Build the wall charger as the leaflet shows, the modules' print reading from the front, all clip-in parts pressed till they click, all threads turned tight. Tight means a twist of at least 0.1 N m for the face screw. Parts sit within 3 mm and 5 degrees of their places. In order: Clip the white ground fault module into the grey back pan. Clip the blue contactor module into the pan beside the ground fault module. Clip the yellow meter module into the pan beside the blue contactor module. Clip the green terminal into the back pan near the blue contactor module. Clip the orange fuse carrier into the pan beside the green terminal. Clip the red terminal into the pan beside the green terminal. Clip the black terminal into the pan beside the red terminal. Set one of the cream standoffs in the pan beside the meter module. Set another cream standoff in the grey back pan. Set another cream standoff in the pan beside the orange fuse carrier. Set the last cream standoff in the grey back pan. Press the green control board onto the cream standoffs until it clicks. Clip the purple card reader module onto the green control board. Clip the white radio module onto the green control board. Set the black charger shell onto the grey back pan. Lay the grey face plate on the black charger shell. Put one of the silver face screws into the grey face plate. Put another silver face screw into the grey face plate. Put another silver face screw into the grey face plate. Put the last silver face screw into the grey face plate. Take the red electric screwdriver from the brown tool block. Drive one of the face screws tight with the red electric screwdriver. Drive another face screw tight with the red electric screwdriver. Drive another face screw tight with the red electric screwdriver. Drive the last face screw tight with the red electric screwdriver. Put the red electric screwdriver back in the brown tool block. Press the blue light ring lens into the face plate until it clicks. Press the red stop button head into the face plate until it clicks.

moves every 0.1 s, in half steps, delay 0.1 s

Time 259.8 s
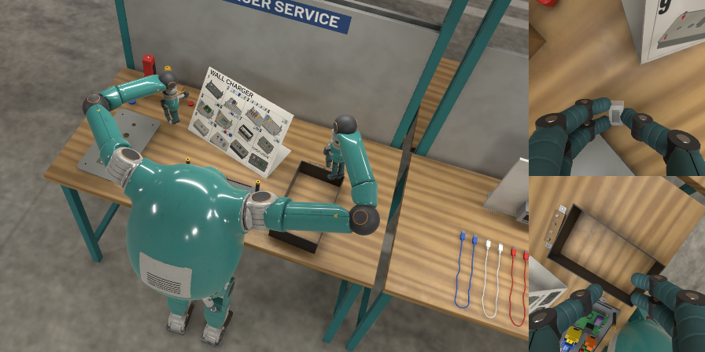C555 R594857504500600500524500403030t500476646i512523647m488523646e606820434 L444921607499600501551501414009t500512644i512486646m488487647e382859564

L580494431499524498500
L580496431497524500500i500534480m500536478
L580496431498524501500
L580494431500526500500
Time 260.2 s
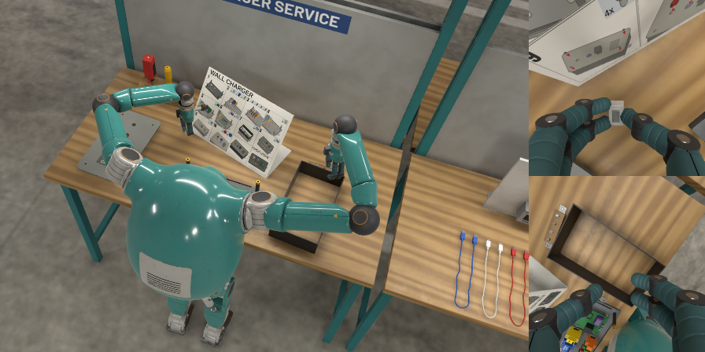C555 R594857504500600500524500403030t500476646i512523647m488523646e606820434 L462920592499600500535500406009t500512644i512486646m488487647e390861568

L580494431499526498500
L580494431499524498500
L580496431500524500500
L580494431500526500500
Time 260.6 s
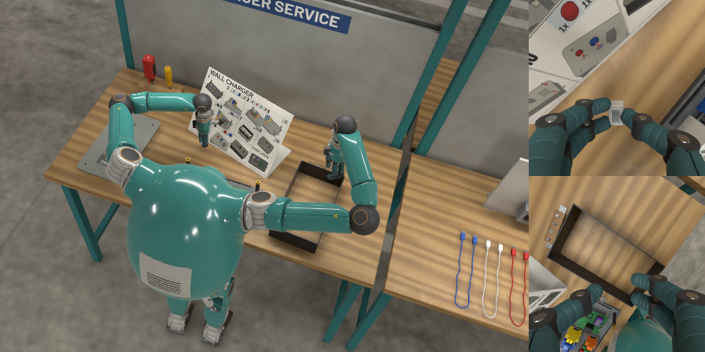C555 R594857504500600500524500403030t500476646i512523647m488523646e606820434 L480919577500600500516500401009t500512644i512486646m488487647e404864572

L580494431499524498500
L580496431499524498500
L579494432500524500500
L576494429500522500500
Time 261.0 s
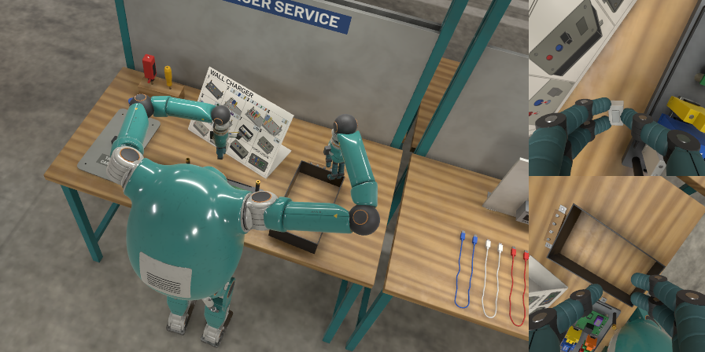C555 R594857504500600500524500403030t500476646i512523647m488523646e606820434 L498918561500600500497500400009t500512644i512486646m488487647e422865573

L574494423500520500500
L564496418500520500500t500463474
L553496411499520498500
L540494404499518498500
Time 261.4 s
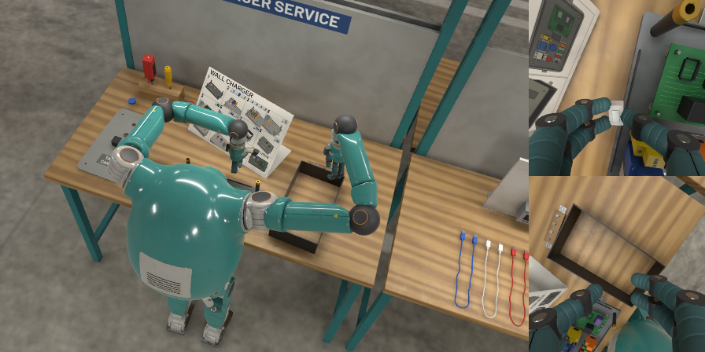C555 R594857504500600500524500403030t500476646i512523647m488523646e606820434 L513917544499600500481500402009t500512644i512486646m488487647e442865570

L529494400500516500500
L520500408500512500500
L514506426499508498500
L508514454499506498500
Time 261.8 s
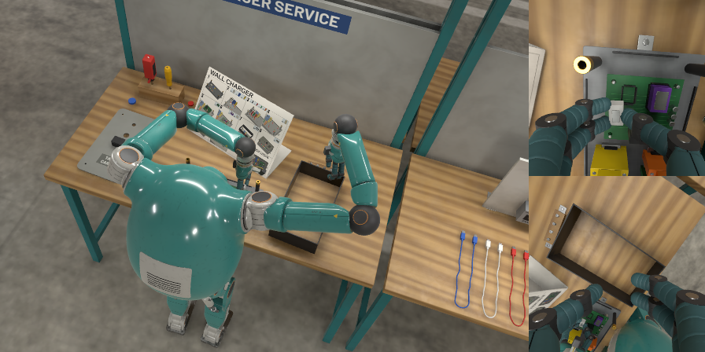C555 R594857504500600500524500403030t500476646i512523647m488523646e606820434 L519916524500600500471500404009t500512644i512486646m488487647e457865565

L503520482
L499516496
hold
L500500500
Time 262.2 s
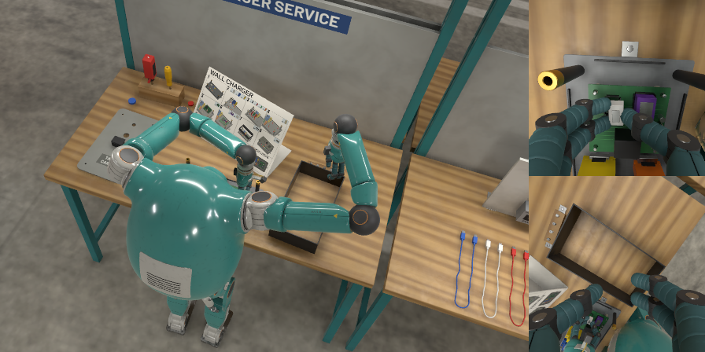C555 R594857504500600500524500403030t500476646i512523647m488523646e605820434 L520919519500600500469500405009t500512644i512486646m488487647e460867563

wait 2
L501504504501500502500
L501506507
L501508507503500503500
L501510504t500463475m500536477
